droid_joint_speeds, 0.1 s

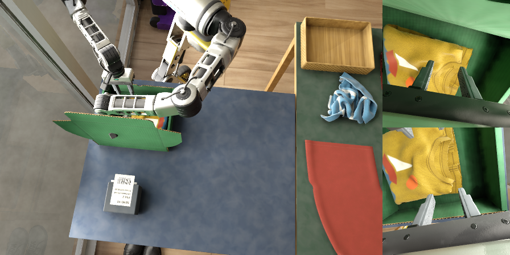R joints 86 23 -92 104 80 -73 44, 419 12 92, 13 24 -96, 63 -77 -11, 47. L joints 96 18 -109 72 -79 82 -88, 511 107 75, -7 9 -99, 63 -76 -11, 48. Torso joints 375. Base. Camera 576 561 1220, -20 -21 -96, -71 71 0

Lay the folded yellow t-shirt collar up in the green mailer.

[-0.13, -0.05, -0.08, -0.10, -0.14, 0.11, -0.02, 0.58, -0.12, -0.18, 0.00, -0.36, -0.01, -0.02, -0.16, 0.56, 0.000, 0.000, 0.000, 0.00]
